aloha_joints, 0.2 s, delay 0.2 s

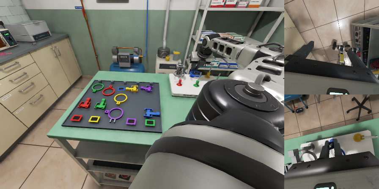R joints 95 110 -96 64 83 -63 16, 197 -809 943, 22 -38 -90, -87 -49 -1, 15. L joints -29 124 32 98 119 -84 25, 420 358 1069, 0 0 -100, 0 -100 0, 110. Torso joints 398. Base. Head -55 40. Camera 89 -70 1281, 44 -63 -64, -82 -57 0
[-0.515, 2.167, 0.566, 1.713, 2.074, -1.471, 0.430, 1.00, 1.653, 1.921, -1.677, 1.111, 1.444, -1.096, 0.278, 0.14, 0.398, 0.000, 0.000, 0.000, -0.958, 0.695]

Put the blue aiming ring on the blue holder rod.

[-0.515, 2.168, 0.566, 1.713, 2.075, -1.470, 0.431, 1.00, 1.655, 1.919, -1.705, 1.106, 1.457, -1.072, 0.278, 0.00, 0.398, 0.000, 0.000, 0.000, -0.958, 0.695]
